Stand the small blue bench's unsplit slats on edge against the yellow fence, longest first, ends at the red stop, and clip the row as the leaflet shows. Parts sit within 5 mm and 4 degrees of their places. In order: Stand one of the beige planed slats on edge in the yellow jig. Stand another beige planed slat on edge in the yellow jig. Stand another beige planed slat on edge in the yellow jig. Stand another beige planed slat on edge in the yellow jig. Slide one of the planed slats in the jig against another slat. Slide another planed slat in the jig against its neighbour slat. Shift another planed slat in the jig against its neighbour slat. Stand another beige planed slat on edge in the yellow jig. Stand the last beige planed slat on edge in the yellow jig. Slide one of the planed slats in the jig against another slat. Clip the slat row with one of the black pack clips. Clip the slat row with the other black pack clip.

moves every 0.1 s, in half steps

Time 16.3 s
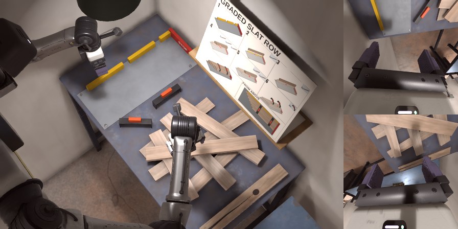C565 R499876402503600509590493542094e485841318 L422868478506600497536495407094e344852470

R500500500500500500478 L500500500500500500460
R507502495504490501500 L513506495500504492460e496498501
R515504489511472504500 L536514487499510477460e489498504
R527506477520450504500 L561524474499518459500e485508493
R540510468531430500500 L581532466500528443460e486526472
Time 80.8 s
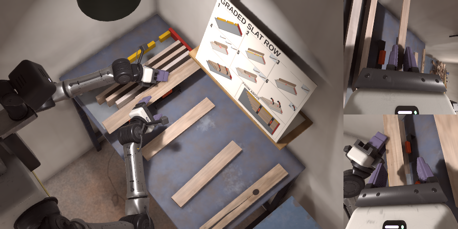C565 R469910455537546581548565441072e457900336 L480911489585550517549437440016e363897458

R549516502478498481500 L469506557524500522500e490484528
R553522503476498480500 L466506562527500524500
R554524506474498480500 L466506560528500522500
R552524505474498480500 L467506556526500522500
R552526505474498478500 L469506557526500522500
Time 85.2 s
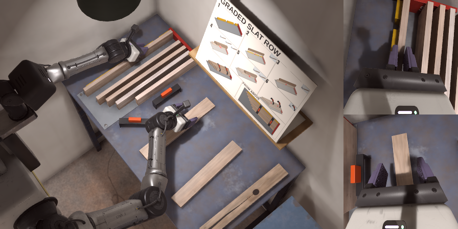C565 R502932457560561551565500424072e467885354 L455935535559565547562499422016e361887470

L501500504500498500507
L502500502e496496507
L500500498e494494509
L497500497e492494509
L497498497e492494509
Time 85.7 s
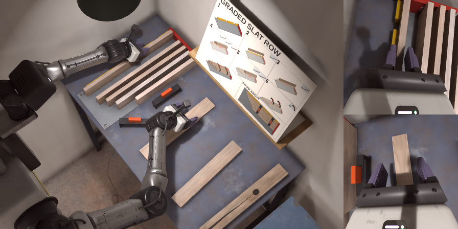C565 R502931458560561551565500424072e468885354 L455935535559565547563499422023e360886472

L498490500e492492510
L500482498e489490512
L500474492e483490515
L498470481e476490515
L499478459502500500500e471504504
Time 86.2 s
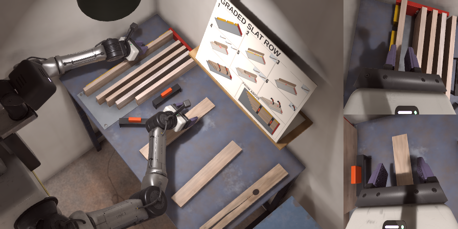C565 R502931458560561552565500424072e468885354 L455929532559565548563500423023e356884475

L499488438e470518489
L498496426e471528481
L497496428e474526478
L498498444
L500498463
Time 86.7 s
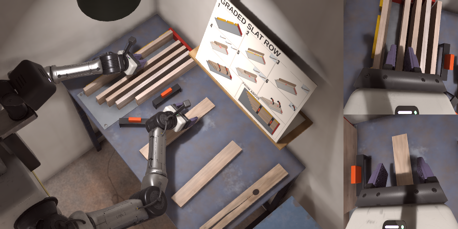C565 R502931458560561551565500424072e468885354 L454927515559565548563500423023e349890471

L502500482
L501500494
hold
hold
L500510500
L500520498502502498500
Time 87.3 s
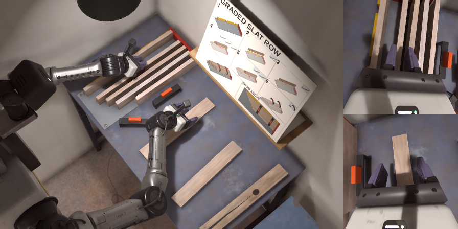C565 R502931458560561551565500424072e468885354 L454927514559565548563500422023e348890470

L500528498
L498530498
L498526500
L500520500
L500512500
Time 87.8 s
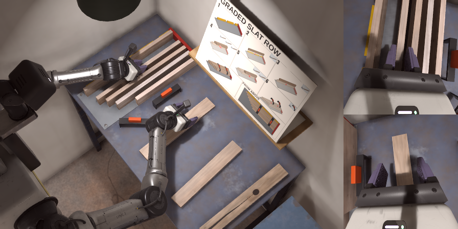C565 R502931458560561551565500424072e468885354 L454935513560564548562501422023e349892468

hold
hold
L500500500500500500484
hold
hold
hold
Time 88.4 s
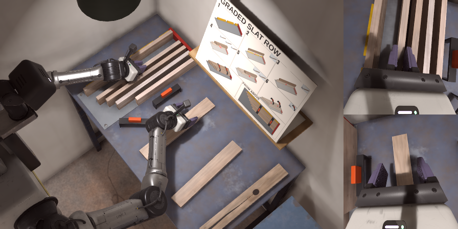C565 R502931458560561551565500424072e468885354 L454935513560564548563500422017e349892468

hold
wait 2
L498498502
L489494514
L478490534
L479492540500500498500
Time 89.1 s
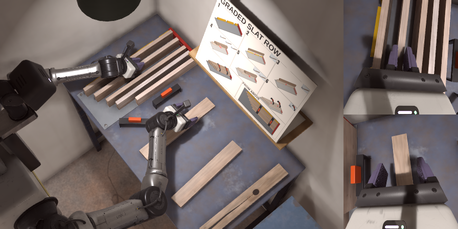C565 R502931457560561551565500424072e468885354 L451934518560564548562500422016e347891470

L492502529
L501508513
L507504506
L507500506
hold
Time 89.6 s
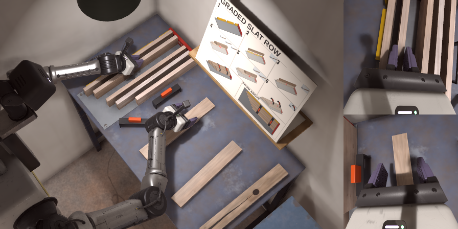C565 R502932457560561551565500424072e468885354 L451935520560564548562500422016e348889472

L507500506
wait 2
Le509510488
Le511520476
Le515526468
Le516528465
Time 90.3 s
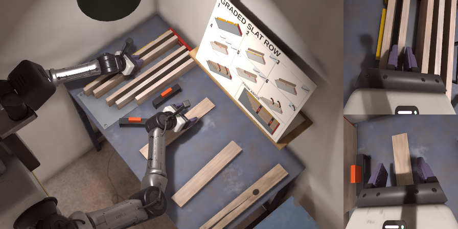C565 R502932457560561551565500424072e467885354 L451935520560564548562500422016e349893468

Le518526465
hold
hold
hold
L507500506500500498510
L505500503500500498507
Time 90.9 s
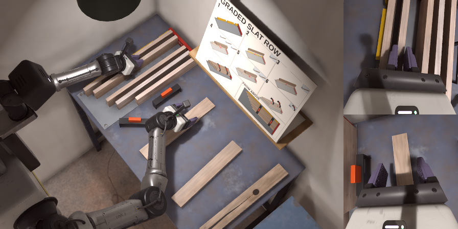C565 R502932457560561551565500424072e468885354 L451935520560564548562500422016e350896463

L503500503e498494508
L504500501e496492511
L500498500502500500500e496496507
L497498497
L497492497
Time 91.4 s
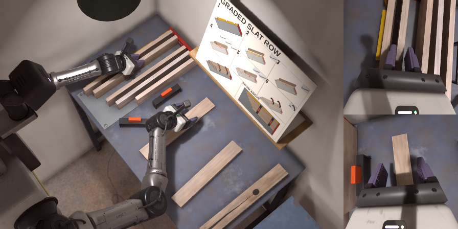C565 R502931458560561551565500424072e468885354 L451935520560564548562500422023e349895465

L500486500
L504478499
L510472492
L518474481
L529482471
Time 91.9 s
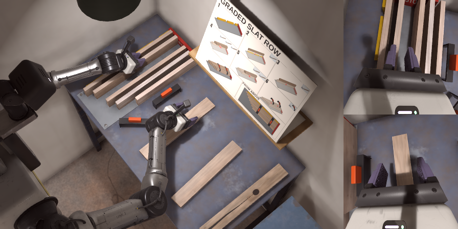C565 R502931458560561551565500424072e468885354 L454929518560564548562500422023e349894466

L539490461
L542494458
L534496466
L523498478
hold
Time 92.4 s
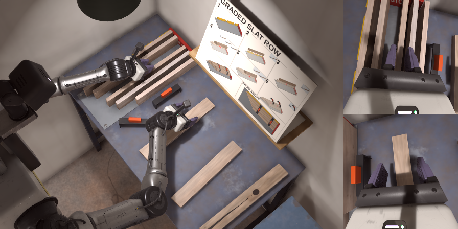C565 R502931458560561551565500424072e468885354 L462927509560564548562500422023e356896462

L502500498
hold
hold
L500510500498500502500
L500520500e506504491
L500528498
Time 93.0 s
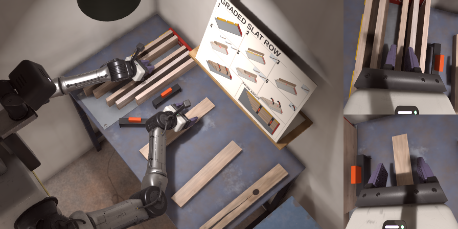C565 R502931458560561551565500424072e468885354 L462929510560564548562500422023e357896461

L500532498
L500528500
L500518500
L500508500
hold
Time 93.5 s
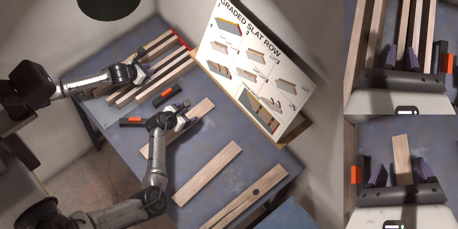C565 R502931458560561551565500424072e468885354 L462935509560564548562500422023e358897460

hold
L500500500500500500484
hold
hold
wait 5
L498498502
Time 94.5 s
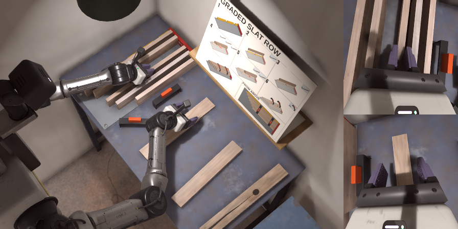C565 R502931458560561551565500424072e468885354 L462935509560565548562500422016e358897460

L495494503
L491488512
L482482527
L475482538
L471490539
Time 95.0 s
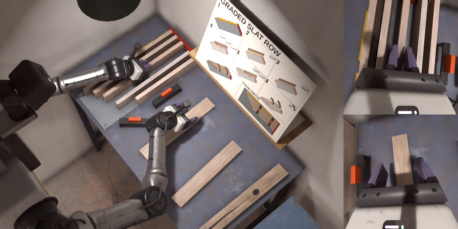C565 R502931458560561551565500424072e468885354 L459932514560565548562500422016e355895463

L472498533e483494515
L476500527e486496509
L481500522
L483500523
L486500517
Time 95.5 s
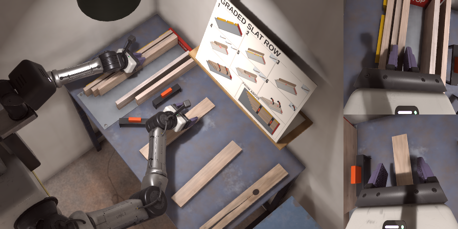C565 R502931457560561551565500424072e467885354 L453932521560564547562500422016e351893467

hold
L500500500500500502500
L506498491
L514498483
L521498478
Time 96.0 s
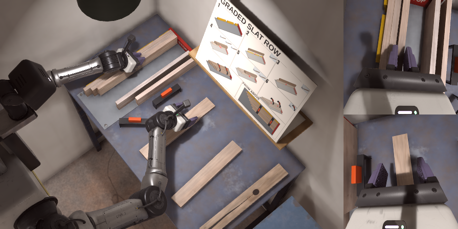C565 R502931458560561552565500424072e467885354 L453932521559565547562500422016e351893466

L518506483
L508514493
L502516500
L502512502
L505506505
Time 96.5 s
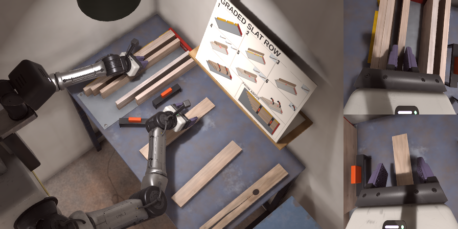C565 R502931458560561551565500424072e467885354 L456935519560565547562500422016e354894465

L507502508
L505502505
hold
hold
L502500502500500500510
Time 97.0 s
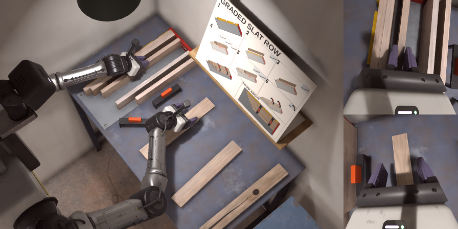C565 R502932457560561551565500424072e467885354 L456935519560565547562500422016e355894465

L500500502500500500507
L498500500
L497500497
L495500497
L497498497
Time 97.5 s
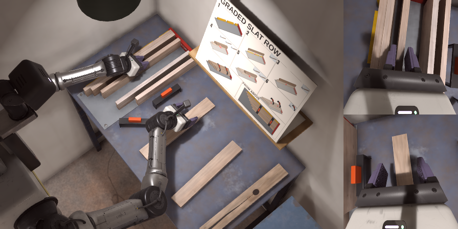C565 R502931458560561551565500424072e467885354 L456935519560565547562500422023e354894465

L498490500
L500482498
L505474495e500502498
L513470486
L528476473
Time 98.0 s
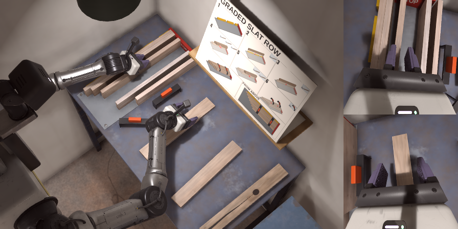C565 R502931458560561551565500424072e467885354 L457930517560565547562500422023e354894465

L539486461
L547492453
L550494449500498500500
L539496461
L526498475
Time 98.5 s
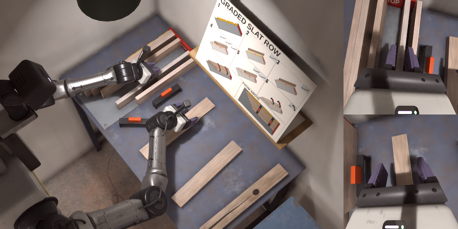C565 R502931457560561551565500424072e467885354 L469927505559565548563500422023e363895460

L511500488
hold
hold
hold
L500510500
L502520498500500498500
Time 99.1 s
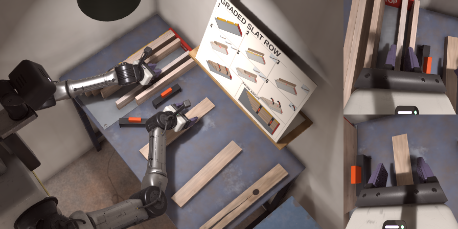C565 R502931458560561551565500424072e468885354 L470928504559565548563500422023e364896459

L502528498e505510485
L500532498
L500528500
L500518500
hold
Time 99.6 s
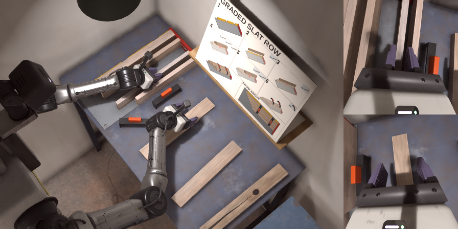C565 R502931458560561551565500424072e468885354 L470935504560564548563499422023e365897456

L500502500
hold
hold
L500500500502500500484
hold
hold
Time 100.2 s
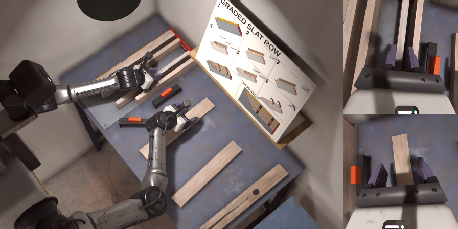C565 R502931458560561551565500424072e468885354 L470935504560564548563500422023e365897456

hold
hold
hold
L498496500
L496492501
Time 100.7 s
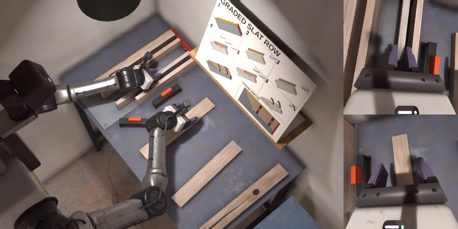C565 R502931458560561551565500424072e468885354 L470935504560564548563500422016e365897456

L491484512
L485480530
L479482540
L473490539
L470498534
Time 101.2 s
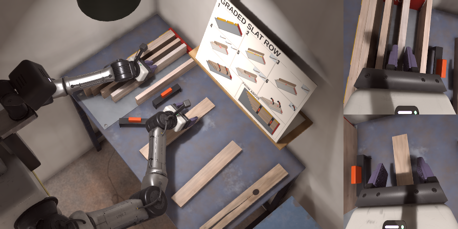C565 R502931458560561552565500424072e468885354 L465931511560564548563500422016e361895461

L470500534
L472500535
L479498530
L482500525e488496508
L483500521e491498504
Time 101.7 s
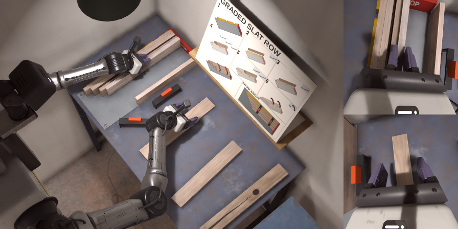C565 R502931458560561551565500424072e468885354 L458932520560564548563500422016e356893466

R502504500 L486500515
R502508502 L492498509500500500500
R505514505 L500498502
R507520508 L506496493
R508528510500500502500 L514496485
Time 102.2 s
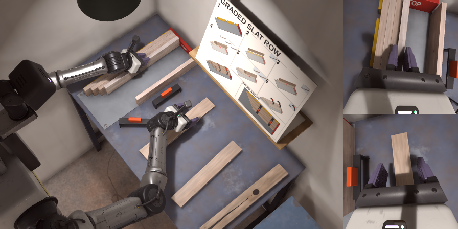C565 R503935459560561552565500424072e466885356 L458931520560564548563500422016e355893466

R512534509 L521498478
R514536509 L516506481
R512534509 L508518493
R507528508 L502522500
R503520505 L502514502
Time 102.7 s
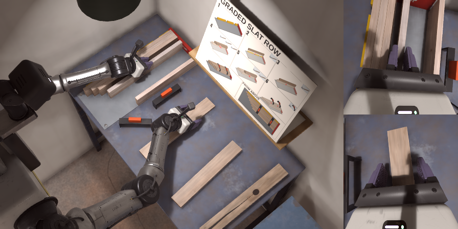C565 R506944461560562551565500424072e461884363 L461934517560564548563500422016e358894464

R503514503 L505506505
R502508502 L507504506
R502504502 L505502505
R502502500
hold
hold
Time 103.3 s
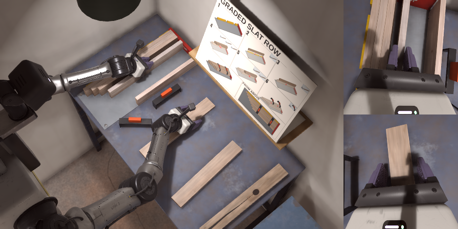C565 R506946461560562551565500424072e460884366 L461935518560564548563500422016e359894464

hold
hold
R504498501
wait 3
R502500502500500500470 L503502503500500500510
L504502501500500500507
R502498502 L502500500
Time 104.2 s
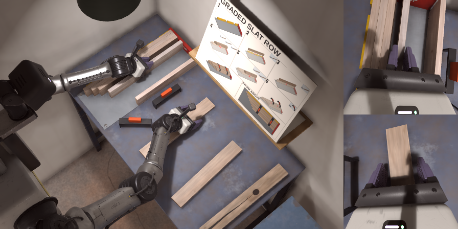C565 R507946461560562551565500424071e460883366 L461935518560564548563500422016e359894464

hold
L500500500
L498498498
L498492498
L498482498
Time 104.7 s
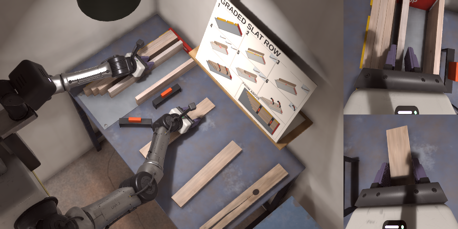C565 R507946461560562551565500424053e460883366 L461934518560564548563500422023e359894464

R498492500 L499468496498500500500
R498482500 L496454489e487500505
R500466500 L497442475497500497500e479504502
R500450502502500502500 L496436460493500494500e477506501
R494440507507500506500 L496432454491500492500e478504499
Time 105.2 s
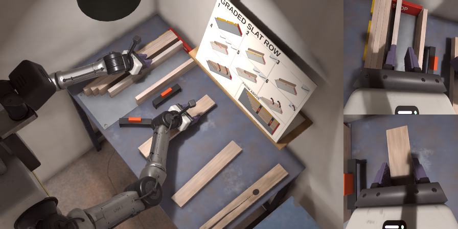C565 R506939461559562552565501424053e464883362 L460921512561564546563496422023e355894465

R487436514514500511500 L494432452490500492500e480504498
R480430518521500517500 L493442447486500489500e481508494
R475428523524500522500 L494456441483500486500e482514488
R475440523526500522500 L495472438477500483500e480518479
R473456523526502522500 L495484440474500480500e479522473
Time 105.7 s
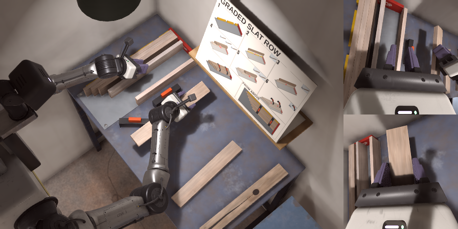C565 R501921467550559563563525426053e468883357 L459907497569563537561477424023e349897462

R473472523527502524500 L493490437472500478500
R470484524527500524500 L494490433473500476500
R473488523526500522500 L494488431473500476500
R473486523526502522500 L494488433470502477500
R473488523526502522500 L494488435470502477500e479526455
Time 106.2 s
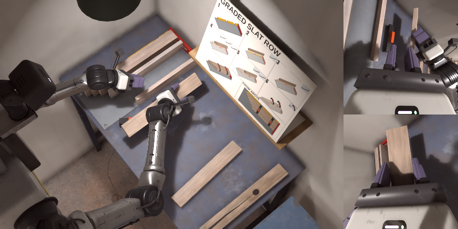C565 R493916473539551576553556436053e465886356 L457904479582554521553445435023e343904453

R475488523524500522500 L492488441474500478500
R483492515519500516500 L494492452481500484500
R490494508512500509500 L496496471488500489500
R495496505505500503500 L501496488493500494500
L501500496
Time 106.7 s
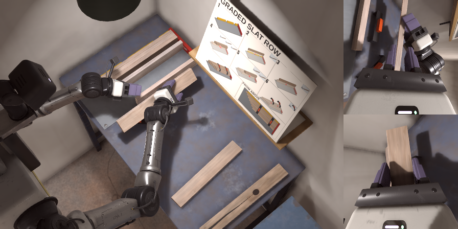C565 R489914476533544584545571445053e461888357 L455902468588545513544429445023e339908445

R500500500500500502500
hold
L500500500
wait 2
R500500500
hold
R498500500
hold
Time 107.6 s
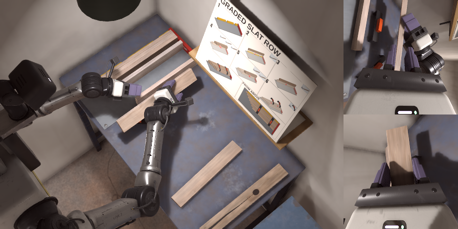C565 R489914476533544584545571445053e461889357 L455902468588545513544429445023e339908445

hold
hold
L506508493500500500511
L512518484
L518528475
L520534472500498500500
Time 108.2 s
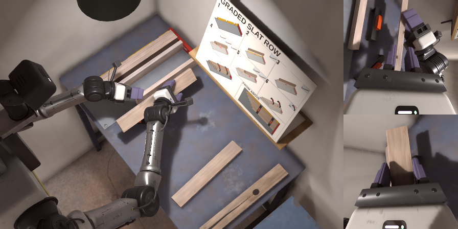C565 R489914476533544584545571445053e461889357 L457905466588545513544429445024e341909442

L517526477
L511516486
L503508495
hold
L500500500
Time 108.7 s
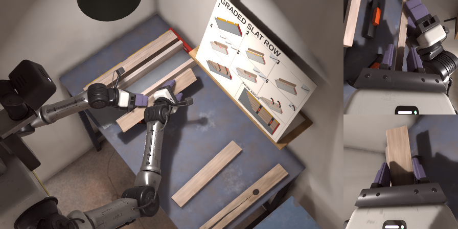C565 R489914476533544584545571445053e461889357 L460910462588545513545429445034e342910438

hold
hold
hold
L500500500500500500473
hold
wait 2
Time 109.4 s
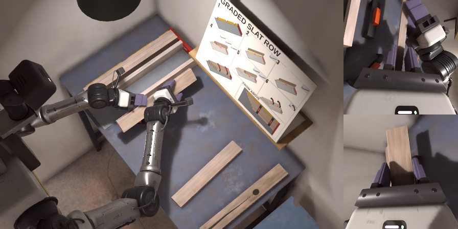C565 R489914476533544584545571445053e461889357 L460910462588545513545429445019e342910438

hold
hold
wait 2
R500500502500500500520 L500500502e501502496
R497500503 L497500503e500502498
R497500505 L497500505e498500502
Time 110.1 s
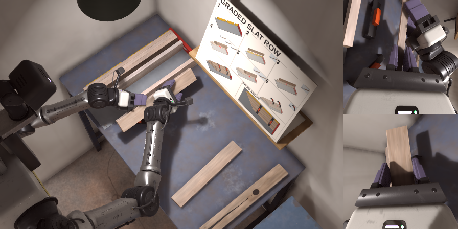C565 R489914477533544584545571445053e461889357 L460910462588545513545429445016e342910438

R497500505 L495500505
R497500505 L495498505
R495498505 L494498507
R500492500 L494500509
R506486491 L493500513
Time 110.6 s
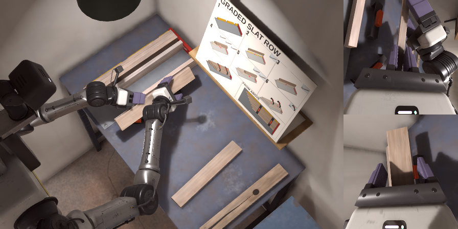C565 R488913478533544584544571445073e461888358 L458910464588546513545429445016e341910439

R520484476497500497500e515502477 L495500513503500503500
R531484460493500494500 L497500516509500506500
R542494438488498489500 L498504526514500511500
R550508421481496484500 L498506538521500517500
R556518412478496479500 L496506546524500520500e510486531
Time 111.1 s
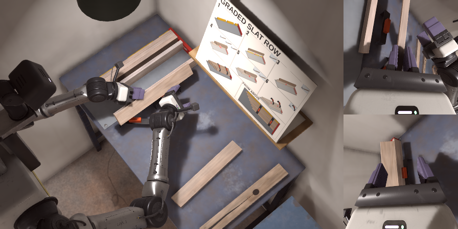C565 R495911466535547581549564441073e470888346 L457911469585550517550437440016e341908445

R559522408476496476500 L495506550526500520500e510486529
R557526406474498478500 L495506550526500520500e510484531
R557526406474498478500 L496506548526502520500e510482531
R559528408476496478500 L496506548524502520500
R559534408476496478500 L496506546525500518500
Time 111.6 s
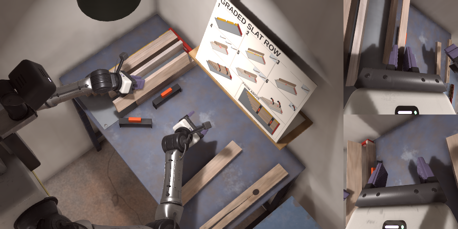C565 R512918439545557569563534430073e480883326 L456913484573561531559467426016e344903453

R556540410476498478500 L495508550524500520500
R554544413478498481500 L493512560524500520500
R551544417478496481500e507494450 L493518568523500517500
R549542423480498481500 L493524568521500515500
R538534439485498486500 L494520554516500512500
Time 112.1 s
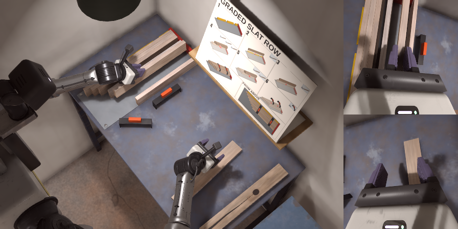C565 R527929415555561557569506428073e483881312 L455918500562564545562494422016e347898461

R523520462490498492500 L496512536510500508500
R512508482495500495500 L498504518
Le501504494
hold
L500500498
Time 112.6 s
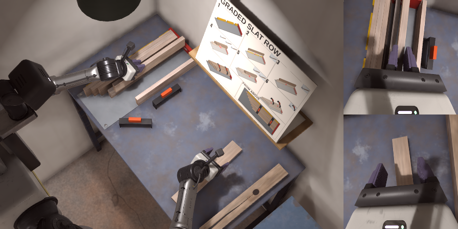C565 R530932410557561555569500428073e483880309 L454919505560565548562500422016e348897462

L502502500
L502514500
R500500500 L502528500502500498500
L502542500
L500544500
